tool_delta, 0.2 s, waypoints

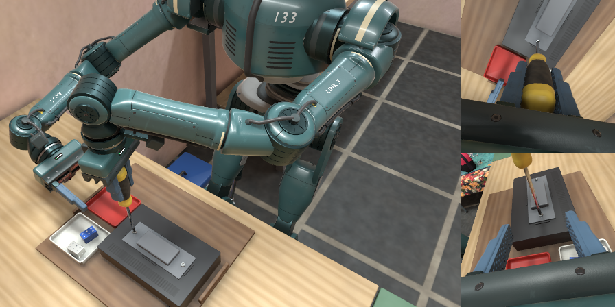R -287 640 498, 77 37 -51, -56 2 -83, 66. L -204 559 449, 0 100 -1, -31 -1 -95, 29. Base. Camera 773, 0 72 69, 100 0 0

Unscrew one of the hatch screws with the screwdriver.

R500500500 L500500491500500513472 B500500500
